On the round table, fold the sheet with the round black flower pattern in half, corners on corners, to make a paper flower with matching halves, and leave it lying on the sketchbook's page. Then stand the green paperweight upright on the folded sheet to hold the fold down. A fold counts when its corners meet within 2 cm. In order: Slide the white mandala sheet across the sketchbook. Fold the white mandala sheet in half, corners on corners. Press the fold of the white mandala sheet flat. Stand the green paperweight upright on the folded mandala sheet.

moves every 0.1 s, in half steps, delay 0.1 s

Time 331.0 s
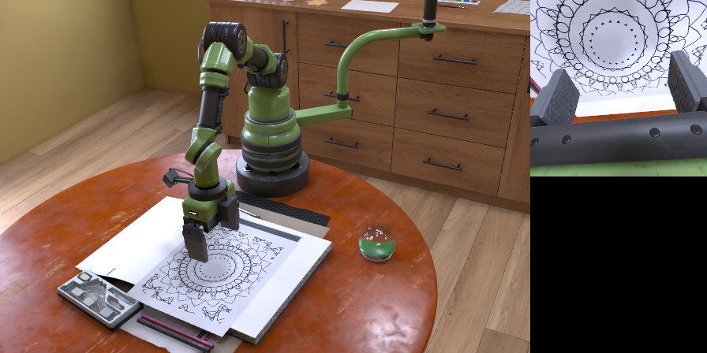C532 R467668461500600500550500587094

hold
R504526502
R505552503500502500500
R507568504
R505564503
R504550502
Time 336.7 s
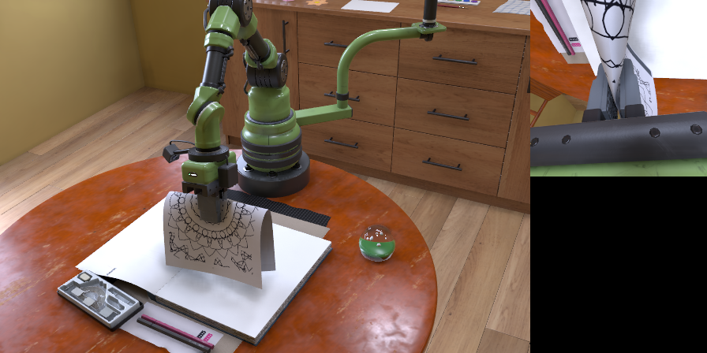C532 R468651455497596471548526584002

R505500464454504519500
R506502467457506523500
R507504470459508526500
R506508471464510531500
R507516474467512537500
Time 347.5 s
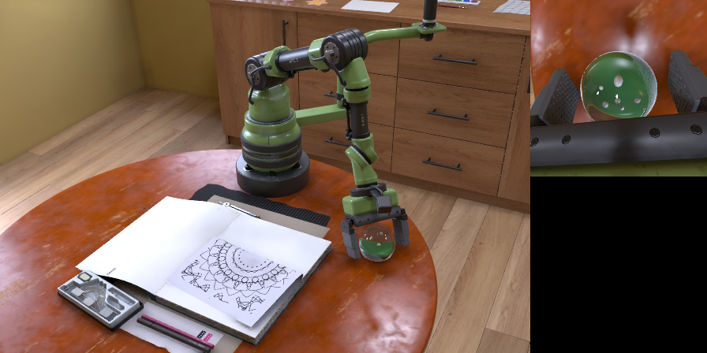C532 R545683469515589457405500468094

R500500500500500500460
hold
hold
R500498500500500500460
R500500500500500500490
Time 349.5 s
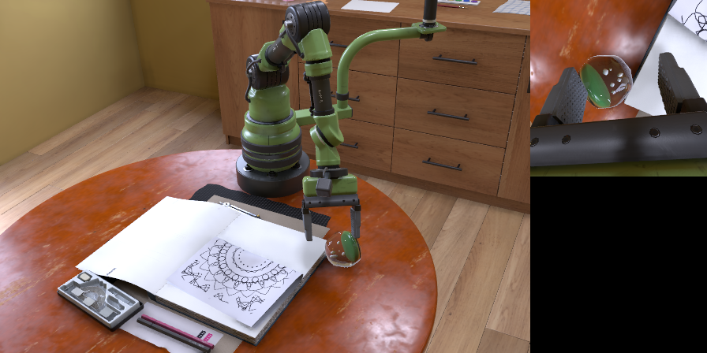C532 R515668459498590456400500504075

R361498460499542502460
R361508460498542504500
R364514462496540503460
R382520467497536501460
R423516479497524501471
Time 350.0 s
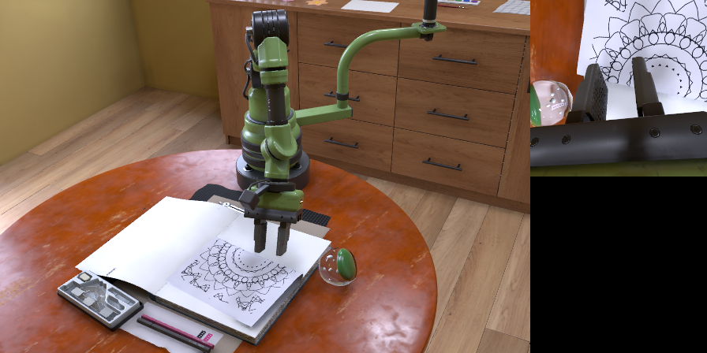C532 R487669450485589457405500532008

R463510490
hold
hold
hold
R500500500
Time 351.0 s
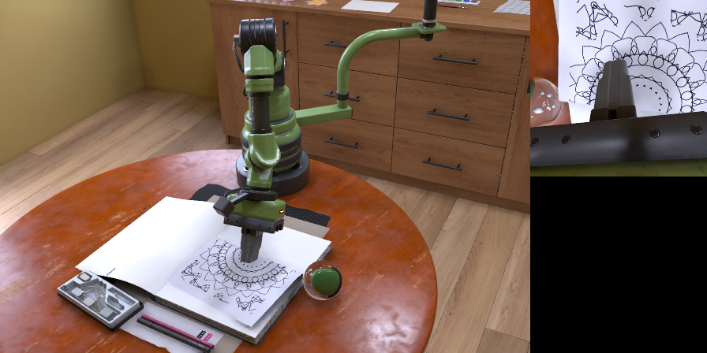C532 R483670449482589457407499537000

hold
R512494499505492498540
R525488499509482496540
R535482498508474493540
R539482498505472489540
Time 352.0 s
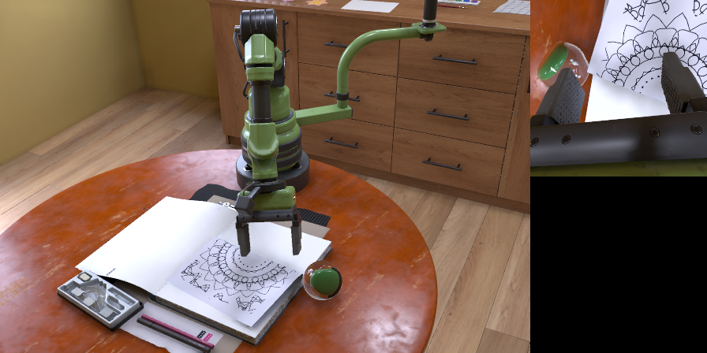C532 R494665448507590458401512509081

R537492490470474489500
R538492488464474495500
R538494488462476501500
R536496491464480504500
R536498491465482507500
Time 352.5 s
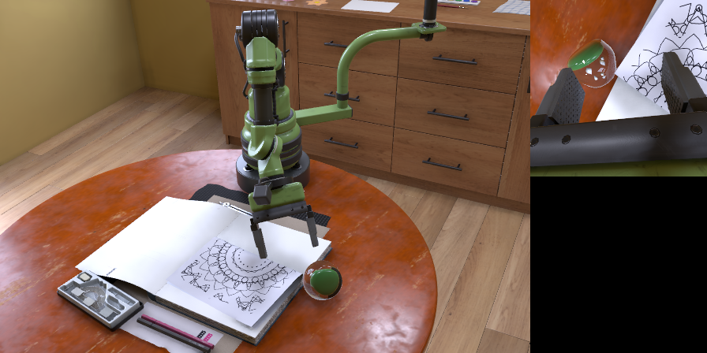C532 R503664446520578441402516488081

R534500490466484510500
R536504491467484512500
R536506491466486514500
R537508494466486514500
R538510492466484514500
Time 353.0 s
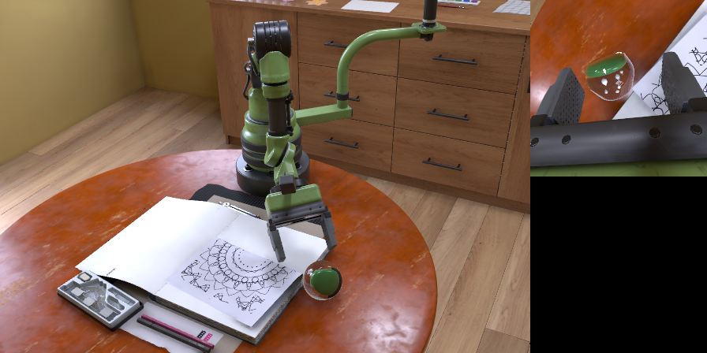C532 R510665445521563425403503474081

R539512493466484514500
R532512494472486510500
R521508498481492506500
hold
hold
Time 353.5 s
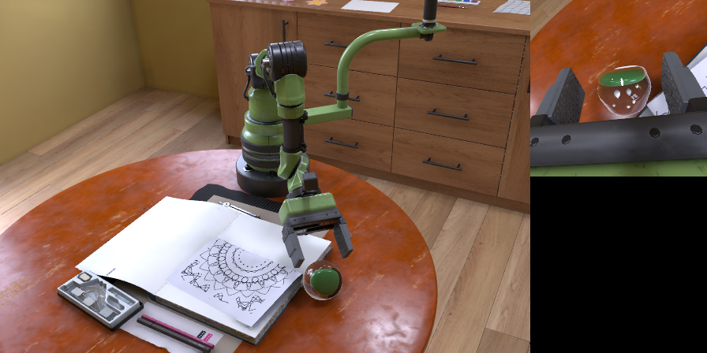C532 R516667444524550417406491467081

hold
hold
R496524494
R497548489
R496560487
R497556487
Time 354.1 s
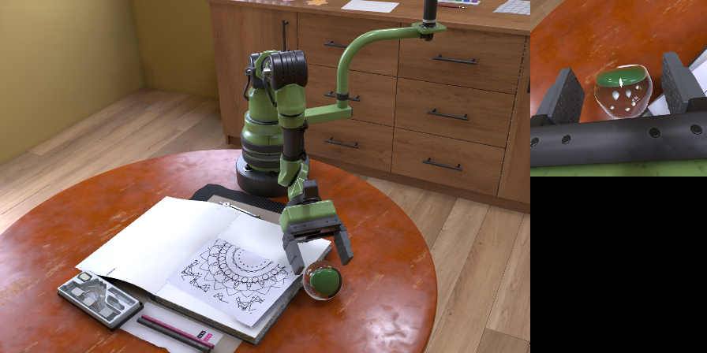C532 R516673442524550417406491467081

R498544490
R499532493
R500518496
hold
hold
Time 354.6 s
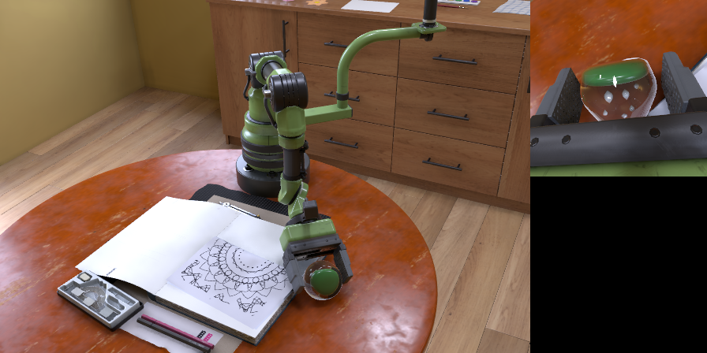C532 R516679441524550417406491467081

R500500500500500500460
R500500500500500500460
R500500500500500500460
R499500502500500500490
R499500502500500500490
R499500502500500500490
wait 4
R500484500503500499500
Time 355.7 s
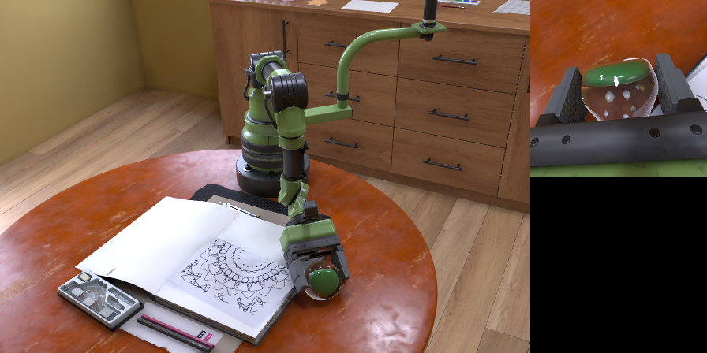C532 R516679441524550417406491467069

R500468500508502497500
R497446501514508491500
R493434501520514488500
R485434503522520480500
R480444503522528471500
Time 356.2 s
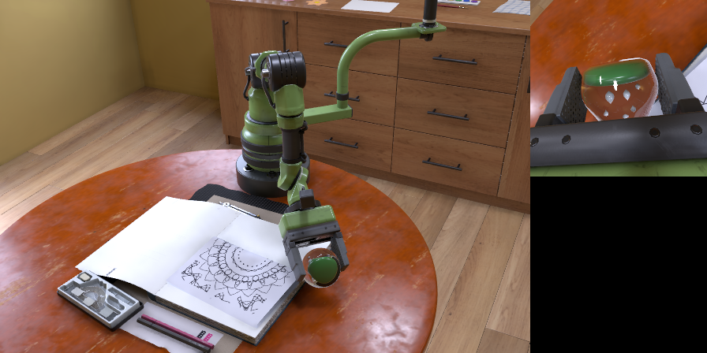C532 R515669441522557421404500473069

R483464503524546445500
R490482502525564421500
R497494501526578401500
R500498500527582395500
R500498500526584392500
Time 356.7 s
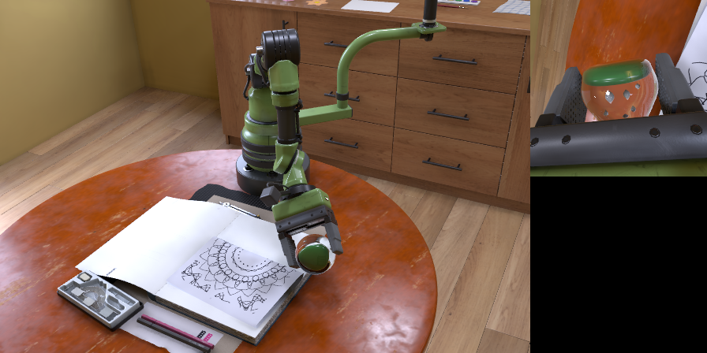C532 R512665442520560423418554520069

R500498500528584393500
R500498500528584393500
R500498500526584392500
R500498500526584392500
R500498500526584392500
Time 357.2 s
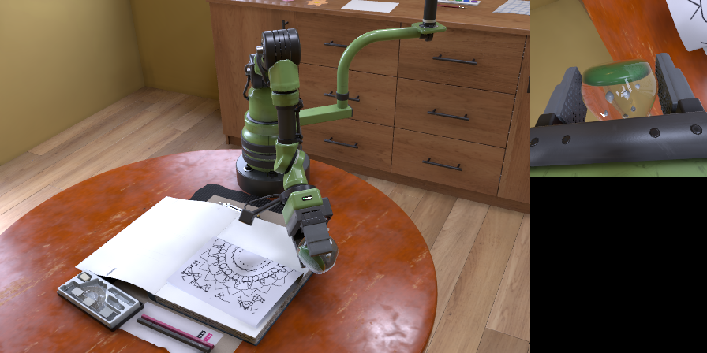C532 R512665442520560423512577563069

R501498503526584392500
R497498501526582396500
R478498504521570419500
R453500508517556446500
R425502511513544466500
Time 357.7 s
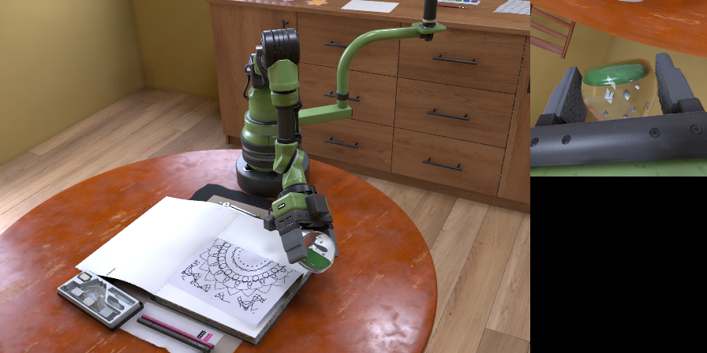C532 R509665442518561423577540550069

R405506514511540474500
R395510516510540476500
R395512516509540478500
R401516514507540477500
R408518513507540477500
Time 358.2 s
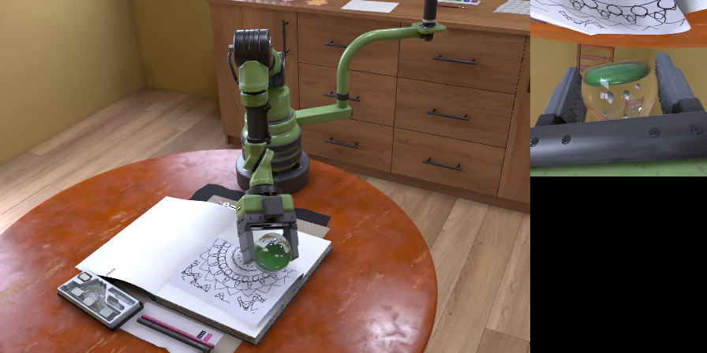C532 R487668445506565424595519524069

R419520513507540477500
R434518511507542477500
R448518509506542479500
R463514506504540479500
R478508504503528486500
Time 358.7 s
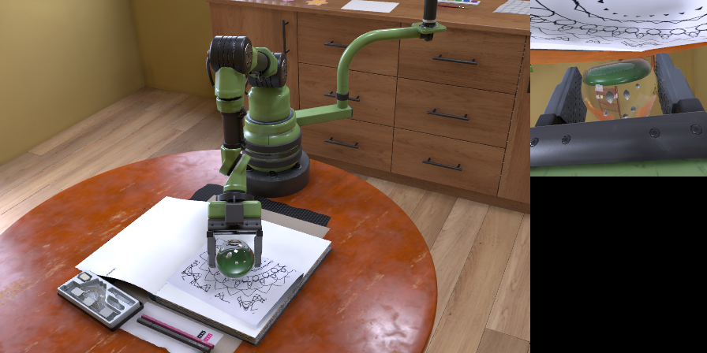C532 R475672447496569427600504498069

hold
hold
hold
hold
R500512500
R500526500
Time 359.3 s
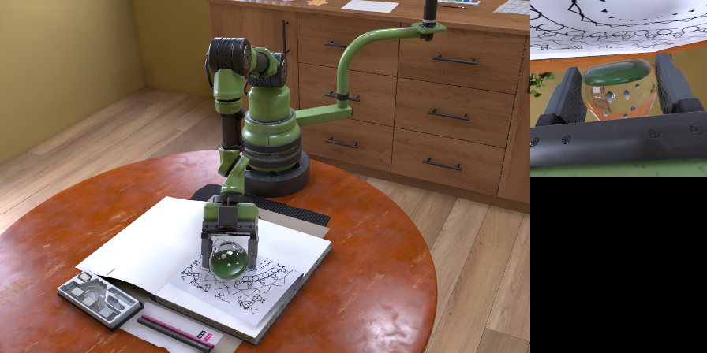C532 R473673447493569428600500491069

R500530500
R500524500
hold
hold
hold
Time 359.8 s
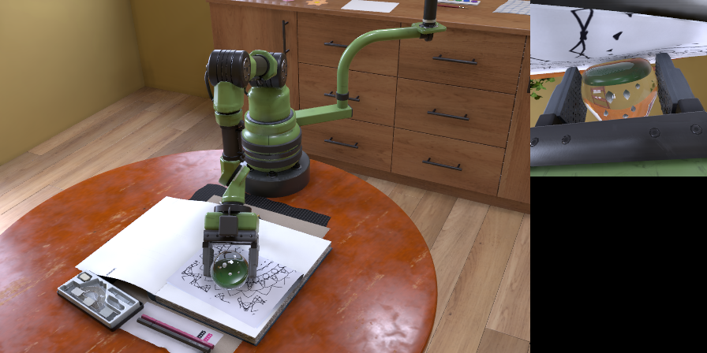C532 R473677447493569428600501491069

hold
R500500500501500498520
hold
hold
hold
R501490503
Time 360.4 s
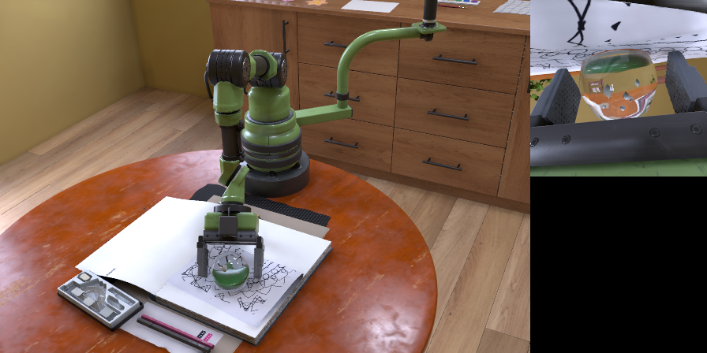C532 R473677447494570429600500491089

R503470508
R503442517504500500500
R503418524512500499500
R503402533519500498500
R504394545521500498500
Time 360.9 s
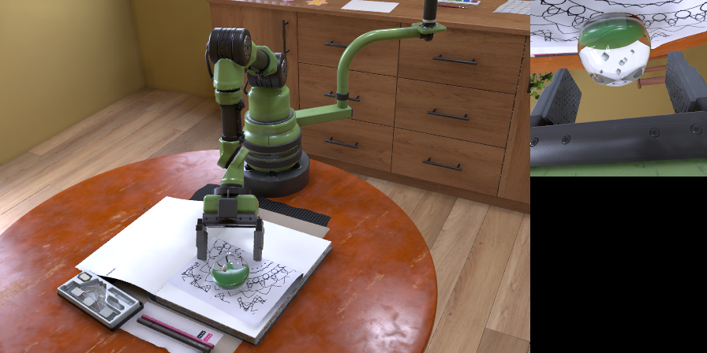C532 R474665450494573432600500491089

R504400549521500498500
R504414549521500499500
R503440538516500499500
R502466523
hold
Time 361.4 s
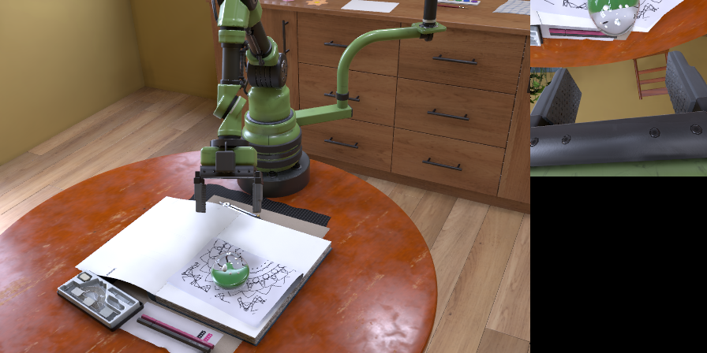C532 R475649459495581442600500491089

hold
hold
hold
hold
hold
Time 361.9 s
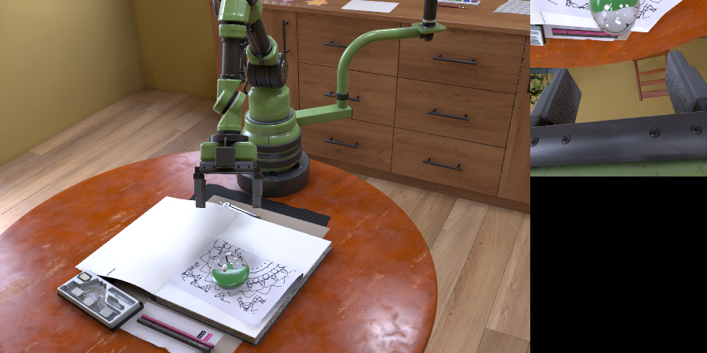C532 R475648460495582443600500491089

hold
hold
hold
hold
hold
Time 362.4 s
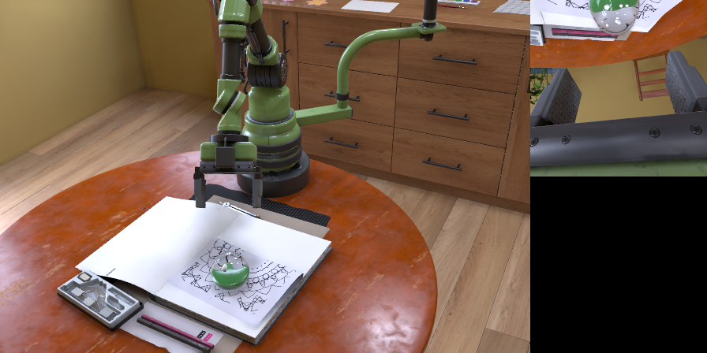C532 R475648460495582443600500491089

done
